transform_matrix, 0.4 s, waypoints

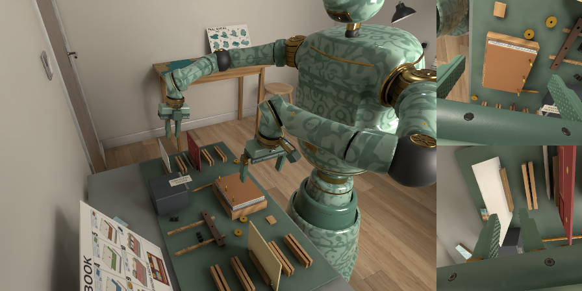R 601 -278 170, 19 1 -98, -98 0 -19, 26. L 442 111 206, 0 -18 -98, 100 -1 1, 110. Base. Camera 799 627 699, -33 -77 -54, -91 41 -2
right matrix: 0.003 -0.981 0.194 0.601 -1.000 -0.002 0.006 -0.278 -0.005 -0.194 -0.981 0.170; gripper: 0.026
left matrix: 0.008 1.000 0.004 0.442 0.984 -0.007 -0.176 0.111 -0.176 0.005 -0.984 0.206; gripper: 0.110
base: 0.000 0.000 0.000

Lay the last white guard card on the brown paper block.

right matrix: 0.003 -1.000 0.012 0.642 -1.000 -0.003 0.000 -0.299 0.000 -0.012 -1.000 0.155
left matrix: 0.007 1.000 0.007 0.442 0.985 -0.006 -0.174 0.110 -0.174 0.009 -0.985 0.206
